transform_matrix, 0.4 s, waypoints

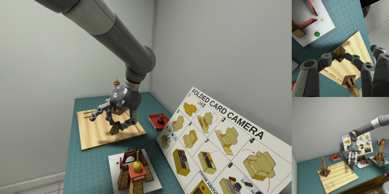R 558 165 123, -28 15 -95, -83 46 32, 23, tips 0 -25 176, 30 95 176, 0 22 178, -30 94 176. Base. Camera 503 -371 480, 28 87 -40, 96 -28 5
matrix: -0.486 -0.828 -0.279 0.558 -0.874 0.463 0.150 0.165 0.005 0.316 -0.949 0.123; gripper: 0.023; thumb: 0.000 -0.025 0.176; index: 0.030 0.095 0.176; middle: 0.000 0.022 0.178; ring: -0.030 0.094 0.176
base: 0.000 0.000 0.000

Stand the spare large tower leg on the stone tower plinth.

matrix: -0.658 -0.706 -0.262 0.554 -0.753 0.626 0.204 0.051 0.020 0.332 -0.943 0.122; gripper: 0.008; thumb: 0.000 -0.014 0.172; middle: 0.000 0.005 0.171; ring: -0.030 0.095 0.176
